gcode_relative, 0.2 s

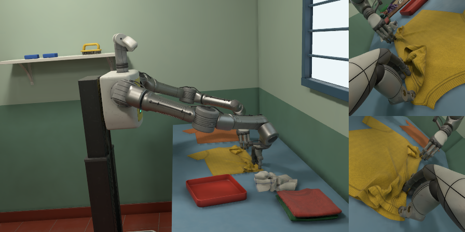R 718 -130 818, 0 5 -100, -10 99 5, 37, tips 14 24 134, 25 78 136, 6 78 135, -11 79 131. L 702 182 819, 1 -5 -100, -3 100 -5, 37, tips 14 -24 134, 24 -78 136, 6 -78 135, -12 -78 132. Base. Camera 313 -1794 1482, 0 98 -22, 100 -1 -7

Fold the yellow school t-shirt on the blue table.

T1 G91 G1 X0.1 Y1.2 Z-1.3 A0.0 B0.0 C0.0 S33.8
T1 M100 (thumb) 0.0 3.9 -0.9
T1 M100 (index) -0.5 -2.6 -0.3
T1 M100 (middle) 0.0 -0.4 0.9
T1 M100 (ring) 0.0 -3.9 0.0
T2 G91 G1 X0.8 Y-1.0 Z-0.1 A0.0 B0.0 C0.0 S33.0
T2 M100 (thumb) -0.2 -4.3 -1.7
T2 M100 (index) 0.0 3.2 -1.0
T2 M100 (middle) 1.1 1.7 -0.2
T2 M100 (ring) 0.0 3.9 0.0
